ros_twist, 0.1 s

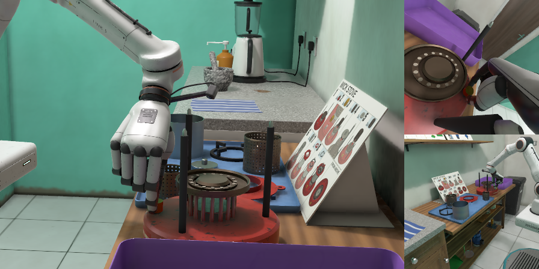R 639 -280 84, 0 -1 -100, -2 -100 1, 10, tips 14 46 176, 26 91 178, 9 63 98, -14 59 88, -31 59 79. Camera 901 -1369 492, -15 96 -24, 99 16 3

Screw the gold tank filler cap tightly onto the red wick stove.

twist: {linear: {x: 0.000, y: 0.000, z: 0.000}, angular: {x: 0.00, y: 0.00, z: 0.00}}
gripper: {position: 0.000}
thumb: {thumb_x: -0.024, thumb_y: -0.006, thumb_z: -0.011}
index: {index_x: 0.000, index_y: 0.000, index_z: 0.000}
middle: {middle_x: 0.000, middle_y: 0.000, middle_z: 0.000}
ring: {ring_x: 0.000, ring_y: 0.000, ring_z: 0.000}
little: {little_x: 0.000, little_y: 0.000, little_z: 0.000}
